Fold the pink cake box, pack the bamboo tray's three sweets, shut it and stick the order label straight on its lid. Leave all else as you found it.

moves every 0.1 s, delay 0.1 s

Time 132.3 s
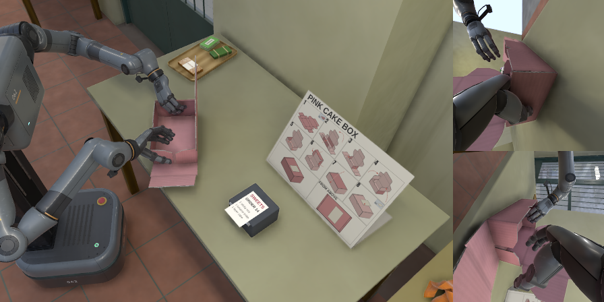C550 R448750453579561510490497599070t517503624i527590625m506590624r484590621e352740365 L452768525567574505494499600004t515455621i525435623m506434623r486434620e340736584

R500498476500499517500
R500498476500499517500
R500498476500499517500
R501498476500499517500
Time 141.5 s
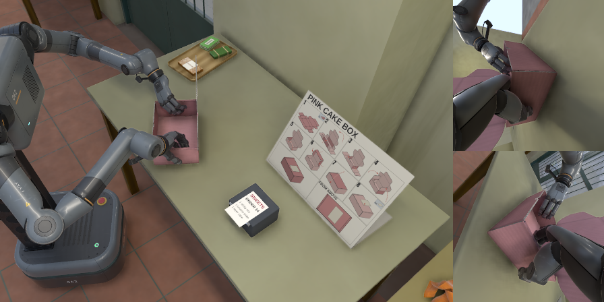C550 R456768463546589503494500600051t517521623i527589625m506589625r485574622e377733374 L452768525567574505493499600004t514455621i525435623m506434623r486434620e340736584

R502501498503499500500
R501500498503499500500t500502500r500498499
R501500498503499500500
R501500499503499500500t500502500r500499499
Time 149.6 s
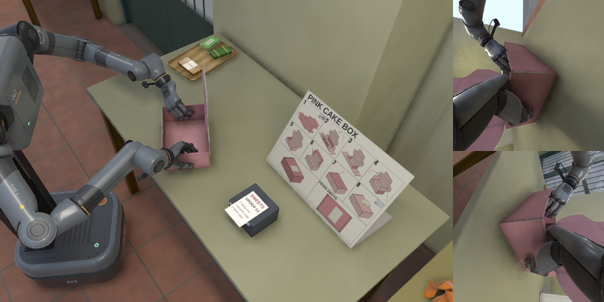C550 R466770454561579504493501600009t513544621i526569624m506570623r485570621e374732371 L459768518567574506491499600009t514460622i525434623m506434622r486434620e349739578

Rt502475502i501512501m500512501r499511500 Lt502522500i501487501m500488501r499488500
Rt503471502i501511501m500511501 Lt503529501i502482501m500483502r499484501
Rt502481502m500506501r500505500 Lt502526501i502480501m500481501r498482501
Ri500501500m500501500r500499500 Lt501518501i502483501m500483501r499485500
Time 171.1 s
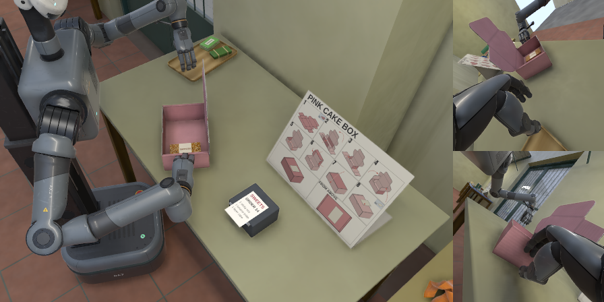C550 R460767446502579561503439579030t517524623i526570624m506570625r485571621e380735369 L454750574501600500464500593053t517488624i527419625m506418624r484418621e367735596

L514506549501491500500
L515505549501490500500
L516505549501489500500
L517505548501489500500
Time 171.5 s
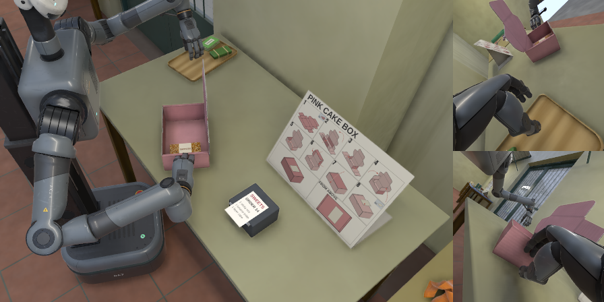C550 R460767446502579561503439579030t517524623i526570624m506570625r485571621e380735369 L460752596500600500451500587053t517488624i527419625m506418624r484418621e370731598

L519504548501488500500
L520504547501487500500
L520507546501487500500
L520509546501487499500
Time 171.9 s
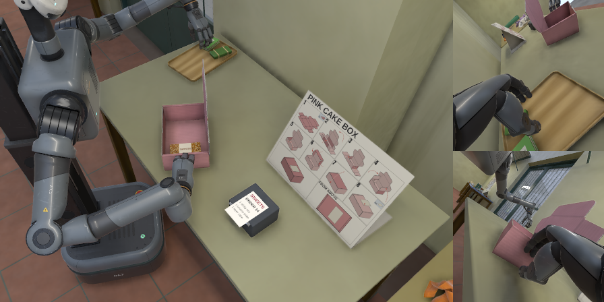C550 R460767446502579561503439579030t517524623i526570624m506570625r485571621e380735369 L468754617500600500436500577053t517488624i527419625m506418624r484418621e378727600

L519516543501486499500
L517521538501486500500
L510515522501491500500
L504505507
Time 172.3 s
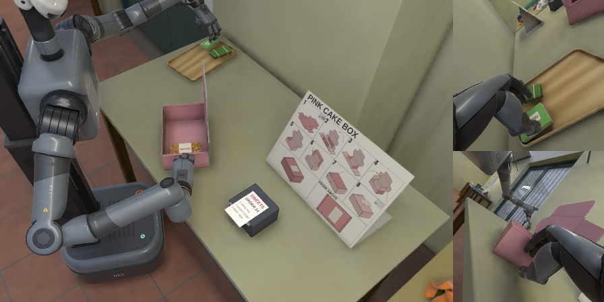C550 R460767446502579561503439579030t517524623i526570624m506570625r485571621e380735369 L475761636500600500422500562053t517488624i527419625m506418624r484418621e390722600

hold
hold
hold
hold
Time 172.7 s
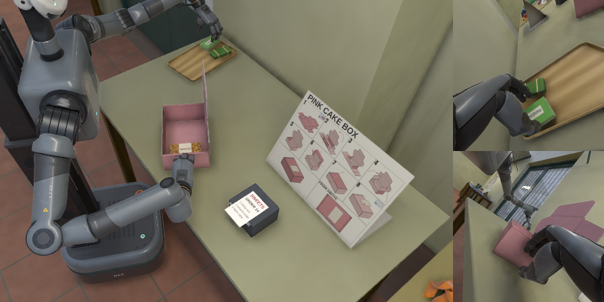C550 R460767446502579561503439579030t517524623i526570624m506570625r485571621e380735369 L476762638500600500420500560053t517488624i527419625m506418624r484418621e391721599

hold
L500500499
hold
hold
L501504501t500502500i500498500m500498500r500498500
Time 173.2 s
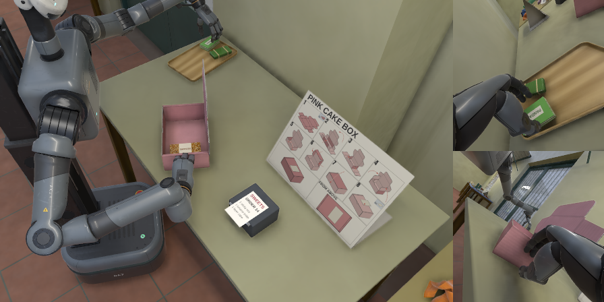C550 R460767446502579561503439579030t517524623i526570624m506570625r485571621e380735369 L476762638500600501420500560053t517488624i527419625m506418624r484418621e391722599

L502508501
L502510501
L501511501
L500513501
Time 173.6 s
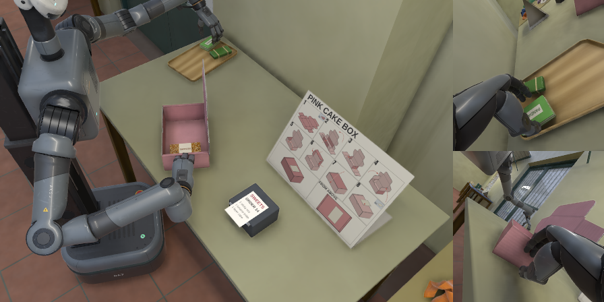C550 R460767446502579561503439579030t517524623i526570624m506570625r485571621e380735369 L477765638500600500420500560056t517489624i527417625m506417624r484417621e392722599

L500513500
L503509498
L505505496
L504505497
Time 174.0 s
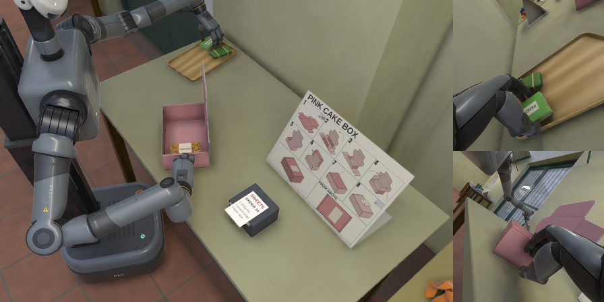C550 R460767446502579561503439579030t517524623i526570624m506570625r485571621e380735369 L477770638500600500420500560057t517491624i527417625m506417624r484416621e394723598

L502507498
L501507499t500495500
Lt500494500
Lt501493500
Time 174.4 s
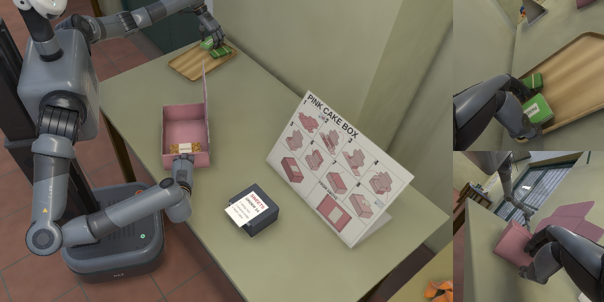C550 R460767446502579561503439579030t517524623i526570624m506570625r485571621e380735369 L478770637500600501420499560061t516495623i527417625m506417624r484416621e394723597

Lt501492500
Lt501494500i500501500m500501500r500501500
L501502500i500502500
L501499500t501487500i500506500m500503500
L501498499t501478498i499511499m500506499r500501500
Lt501476498i499511499m500507499
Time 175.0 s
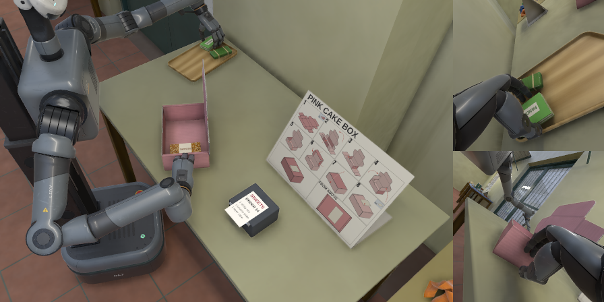C550 R460767446502579561503439579030t517524623i526570624m506570625r485571621e380735369 L478770637499600501420498560057t517493623i527420625m506418624r484417621e394723597

L501500499t500503500i500497500m500498500
L501502500i500496500
L500504500t501506500i500496500
L500506500t500503500
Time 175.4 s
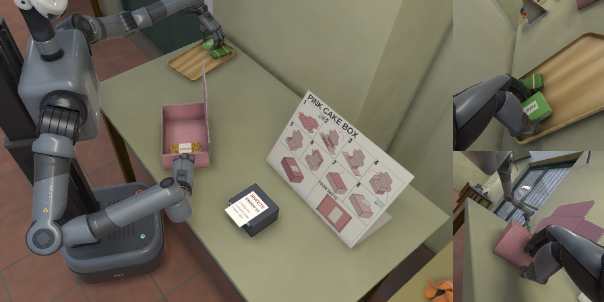C550 R460767446502579561503439579030t517524623i526570624m506570625r485571621e380735369 L479770637500600501420500560049t516486623i527420625m506419624r484418621e395723597

Lt500501500i500501500
Lt500499500i500501500
L499500500
hold
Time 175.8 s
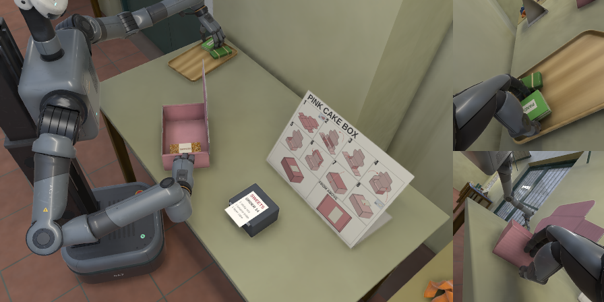C550 R460767446502579561503439579030t517524623i526570624m506570625r485571621e380735369 L479772637500600500420500560054t517489623i527418625m506418624r484418621e395723597

Lt500497500i500503500m500502500r500503500
Lt500495500i500505500m500505500r500505500
hold
Lt500497500i500501500m500499500r500504500
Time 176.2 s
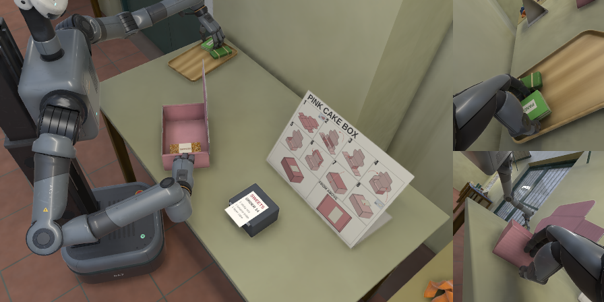C550 R460767446502579561503439579030t517524623i526570624m506570625r485571621e380735369 L479772637500600501420500560051t517487623i527420625m506420624r484420621e394723597

Lt500493500i500502500m500499500r500501500
Lt500491500
Li500504500m500502500
Lt500492499i500505499m500503500
L500498500i500506499
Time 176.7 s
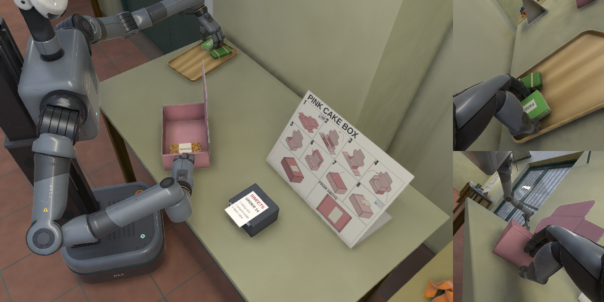C550 R460767446502579561503439579030t517524623i526570624m506570625r485571621e380735369 L478772637500600501420500560048t517485624i527421625m506420624r485421621e394723597

L500490501
L499480501i500504500
L498474501
L498476501
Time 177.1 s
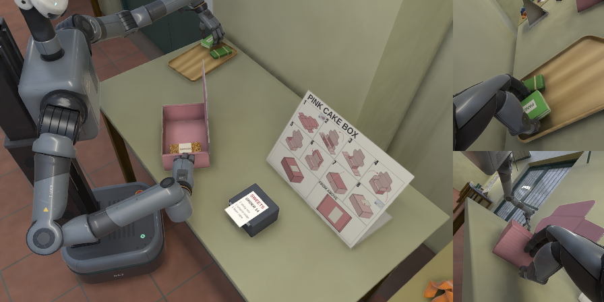C550 R460767446502579561503439579030t517524623i526570624m506570625r485571621e380735369 L478768637500600501420500560047t517485624i526422625m506421625r485421621e394722598

L499485500
hold
hold
hold
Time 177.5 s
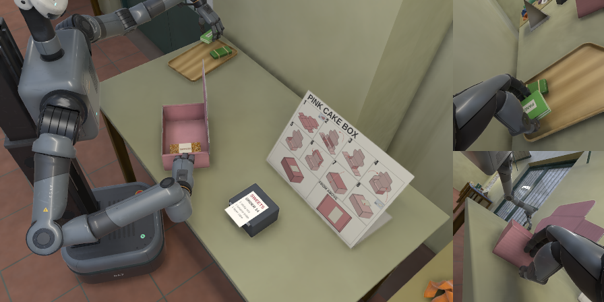C550 R460767446502579561503439579030t517524623i526570624m506570625r485571621e380735369 L478761637500600501420500560047t517484624i526421625m506421625r485421621e393721599

hold
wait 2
L496483489500505500500
L491469475500511500500
L486472464500512500500
